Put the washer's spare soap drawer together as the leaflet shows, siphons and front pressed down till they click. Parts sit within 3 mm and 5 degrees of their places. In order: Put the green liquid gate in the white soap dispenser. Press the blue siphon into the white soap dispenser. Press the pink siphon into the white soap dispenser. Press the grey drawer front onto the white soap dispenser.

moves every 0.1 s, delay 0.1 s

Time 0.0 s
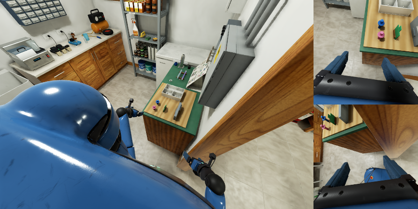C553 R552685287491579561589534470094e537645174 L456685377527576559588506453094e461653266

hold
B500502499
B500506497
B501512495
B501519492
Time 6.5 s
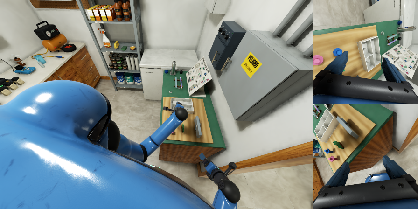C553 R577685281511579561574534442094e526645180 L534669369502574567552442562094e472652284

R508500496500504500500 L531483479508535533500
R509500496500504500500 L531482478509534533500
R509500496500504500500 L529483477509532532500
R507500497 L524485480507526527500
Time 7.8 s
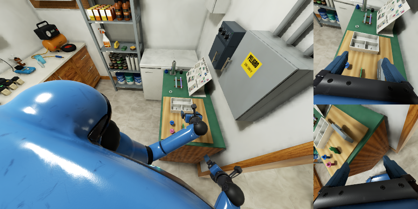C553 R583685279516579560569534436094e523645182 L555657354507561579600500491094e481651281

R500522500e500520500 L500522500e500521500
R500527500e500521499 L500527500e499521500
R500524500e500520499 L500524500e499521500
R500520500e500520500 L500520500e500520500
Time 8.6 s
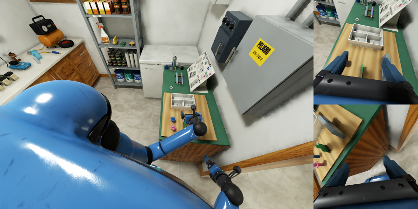C553 R583687279516579560569534436094e523645182 L554659354507561579600500491094e480651281

R500520499e500520499 L500520500e501520500
R500519499e500520500 L500519500e501520500
R500518500e501520500 L500518500e501520500
R500514500e501520500 L500514500e502519501
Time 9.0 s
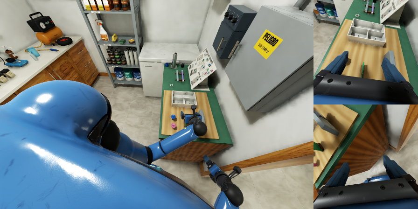C553 R583687278516579559569534436094e523645182 L554659354507561579600500491094e480651281

R500508500e501514500 L500508500e502513501
hold
hold
hold
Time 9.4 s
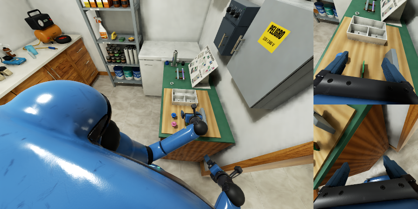C553 R583685279516579560569534436094e523645182 L554657354507561579600500491094e481651281

hold
hold
L500512498500500500460
L501525497500499500460
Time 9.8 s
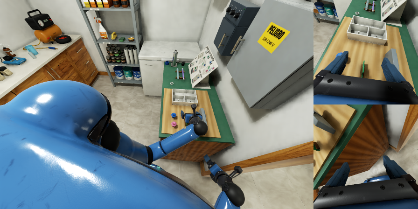C553 R583685279516579560569534436094e523645182 L555658354507561579600500491094e481651281

L501530497500499500460
L501529498
L501527499500501500460
L500523500
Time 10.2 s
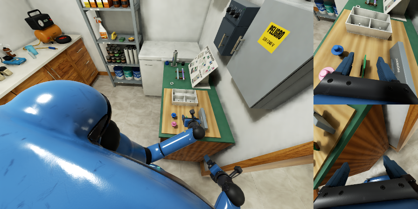C553 R583685279516579560569534436094e523645182 L555671353506561579600500492057e478651280

L500513500
L500504499
hold
hold
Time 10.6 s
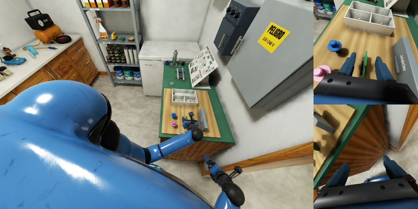C553 R583685279516579560569534436094e523645182 L555676353507561579600500491054e477652280

hold
hold
hold
L500500500500500500461
hold
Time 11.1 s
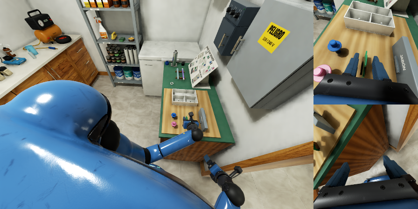C553 R583685279516579560569534436094e523645182 L555676353507561579600500491039e477652280

hold
hold
hold
hold
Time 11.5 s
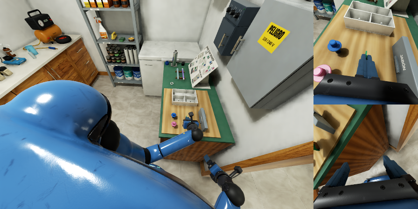C553 R583685279516579560569534436094e523645182 L555676353507561579600500491003e477652280

L500492500
L500480501
L501470505
L502464512499499500500
L503469523
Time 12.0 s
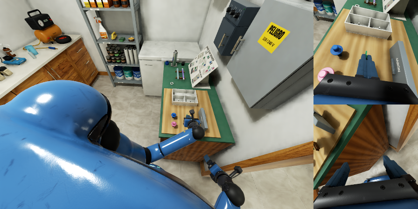C553 R583685279516579560569534436094e523645182 L555668354507561579600500491003e478651280

L506480535
L508490543500500500500
L508497547499500500500
L508500548
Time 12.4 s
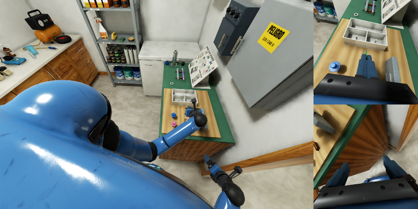C553 R583685279516579560569534436094e523645182 L558659368506562578600500492003e487648288

L509500548
L509500548499501499500
L509501548
L509501548499500500500
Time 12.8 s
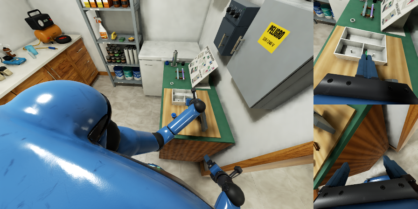C553 R583685279516579560569534436094e523645182 L562659389506564577600500492003e495642299

L509501548499500500500
L509500547
L508500546499500500500
L507502539
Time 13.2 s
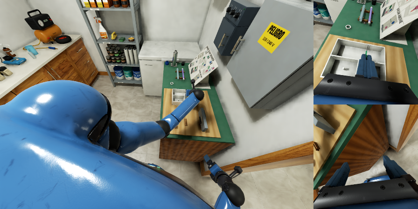C553 R583685279516579560569534436094e523645182 L566659411506565576600500492003e503631313

L505506528
L503507516
hold
hold
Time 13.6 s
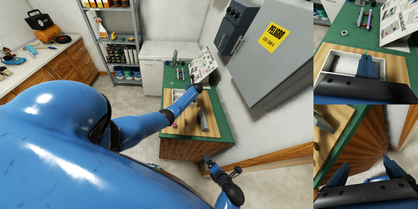C553 R583685278516579560569534436094e523645182 L568661424506565575600500492003e508621323

L500500499
hold
L501502500499501500500
L501504499
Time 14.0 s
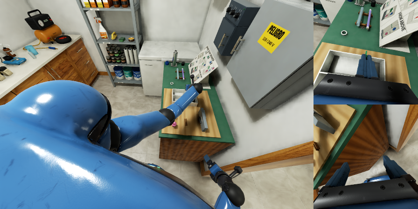C553 R583685279516579560569534436094e523645182 L568661424506565576600500492003e508621323

L501504499
L501504499
L500502500
L500501502
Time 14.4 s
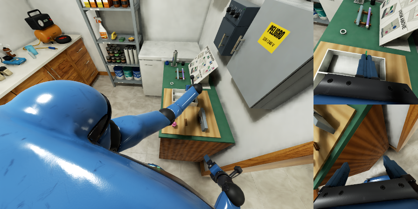C553 R583685279516579560569534436094e523645182 L569663424507566575600500491003e508620323

L500501502502500500500
L500502499504501499500
L501503497504501499500
L502501498503500500500
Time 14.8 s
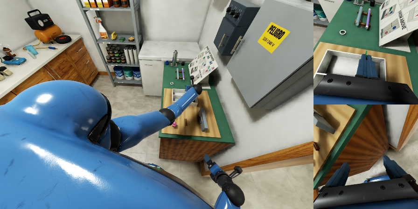C553 R583685279516579560569534436094e523645182 L568664424507564577600500491003e508621322

L502501499
L502501499
L502502500
L501504500
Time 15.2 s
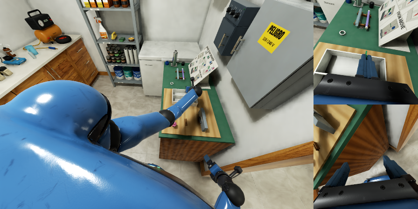C553 R583685279516579560569534436094e523645182 L569664424507562578600500491003e508622322

L500505500
L500505500
L500505500
L500505499
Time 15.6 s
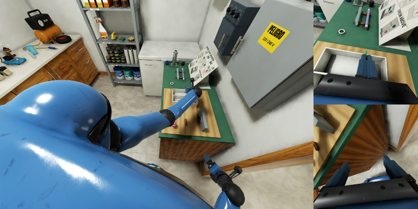C553 R583685279516579560569534436094e523645182 L570667424507562578600500490003e509621322

L500505499
L500505500
L500505500
L499505500
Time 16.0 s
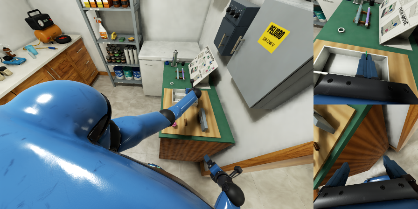C553 R583685279516579560569534436094e523645182 L570669423507562578600500491003e509621322

L499505500
L500505500
L500505500
L500506499
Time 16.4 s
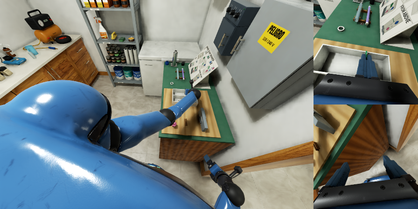C553 R583685279516579560569534436094e523645182 L569671424507562578600500491003e509620323

L500506499
L500505500
L500505500
L500505500
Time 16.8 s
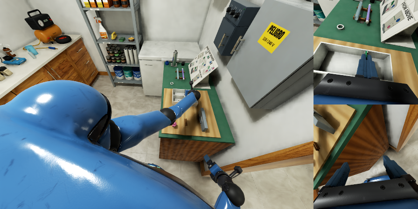C553 R583685279516579560569534436094e523645182 L569674423507562578600500490003e510619323

L500504500
hold
hold
L500501501500500500500
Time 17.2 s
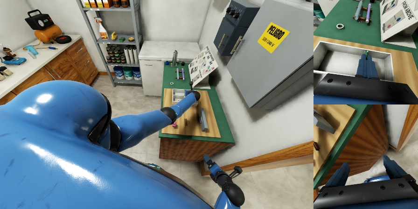C553 R583685279516579560569534436094e523645182 L570675424507561579600500491003e510618324

hold
hold
L500501500
L500501500500500500539
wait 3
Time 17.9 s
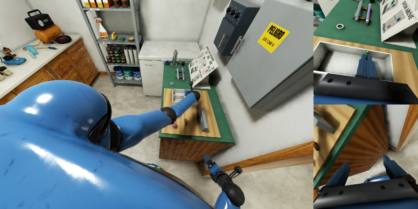C553 R583685279516579560569534436094e523645182 L570675424507561579600500491010e510618324

hold
hold
L500498500
L500488499
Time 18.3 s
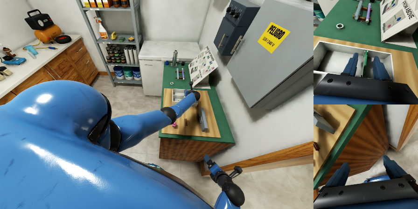C553 R583685279516579560569534436094e523645182 L570675424507561579600500491042e510618323

L499476498
L496471494
L491474488499500500500
L484484476
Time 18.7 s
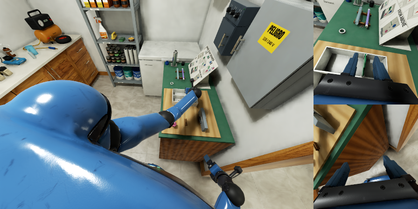C553 R583685279516579560569534436094e523645182 L568665422508562578600500490042e507623321

L477495464
L472501457
L470502456499499500500
L470503455
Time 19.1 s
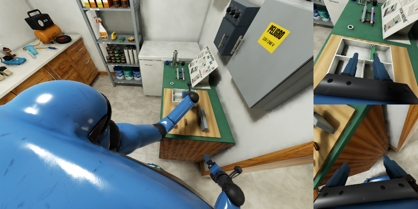C553 R583685279516579560569534436094e523645182 L558663406508562578600500490042e497637309

L470504455
L470504455
L470504455499499501500
L470504456
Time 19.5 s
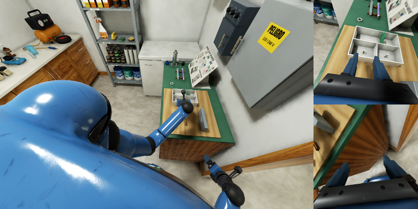C553 R583685279516579560569534436094e523645182 L545664386508563577600500491042e483648293

L471504456499499500500
L474503461
L479502469
L488502482499500501500
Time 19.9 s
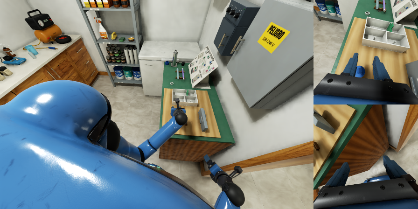C553 R583685279516579560569534436094e523645182 L533665368507564577600499491042e469653280

hold
hold
L500501501
hold
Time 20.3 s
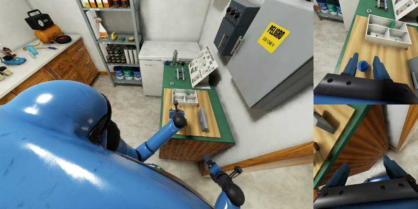C553 R583685279516579560569534436094e523645182 L531665365507565576600500491042e465653277

hold
L499509500
L500519500501500500500
L500522500
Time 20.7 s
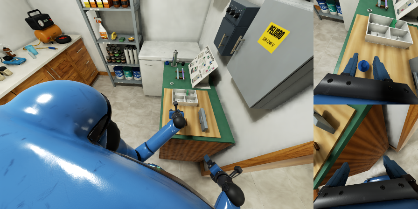C553 R583685279516579560569534436094e523645182 L531668365506565576600500491042e465653277

L500521500
L500513500
hold
hold
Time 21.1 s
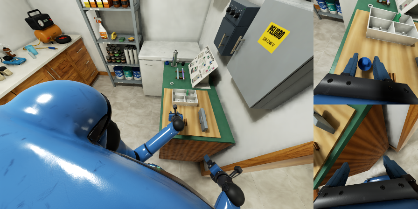C553 R583685279516579560569534436094e523645182 L531675365507564577600500491042e463654276

hold
L500500500500500500460
L500500500500500500460
L500499500500500500460
hold
L500500500500500500463
hold
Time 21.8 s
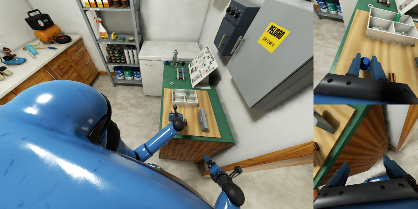C553 R583685279516579560569534436094e523645182 L531675365507564577600500491023e463654276

hold
hold
L500493500
L500480500
L504468503
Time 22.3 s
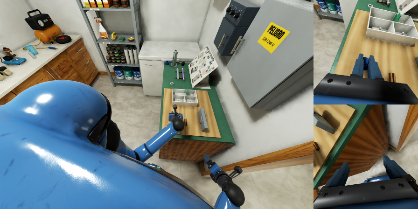C553 R583685279516579560569534436094e523645182 L531674365507564577600500491017e463654276

L510463509
L518469517
L528481526
L535491532
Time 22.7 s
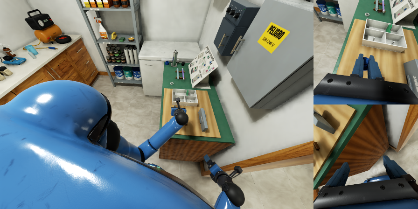C553 R583685279516579560569534436094e523645182 L535660369507564577600500491017e471652282

L537497534
L537499534
L537500533
L538500533
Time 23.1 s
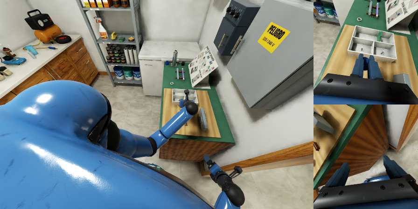C553 R583685278516579560569534436094e523645182 L551658384506564577600501492017e487647294

L538500534
L535501531
L530503527
L522509519
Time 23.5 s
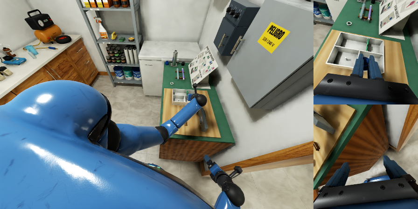C553 R583685279516579560569534436094e523645182 L567658398506564577600501492017e502636306

L511517509
L504518502
hold
L500502499
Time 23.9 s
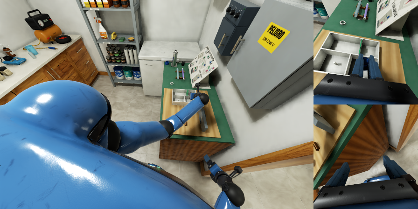C553 R583685279516579560569534436094e523645182 L574664404506564577600500491017e507631310

hold
hold
L500501500
L501503500500501499500
L501505500
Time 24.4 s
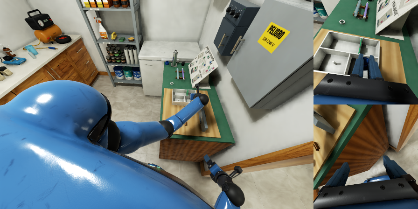C553 R583685279516579560569534436094e523645182 L574665404507564577600500491017e507631310

L500506500
L500505500
L500505499
L500505500
